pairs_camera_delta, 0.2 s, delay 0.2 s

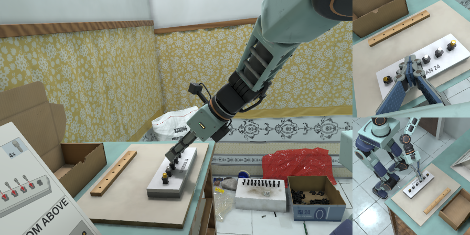R -8 94 770, -57 60 56, 48 -31 82, 0. Base. Camera 396, -11 -95 -29

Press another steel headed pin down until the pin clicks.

position x=+0 y=+0 z=+0 rotation rx=-0.1 ry=+0.2 rz=-0.6 | base forward=+0 left=+0 turn_left=+0.0
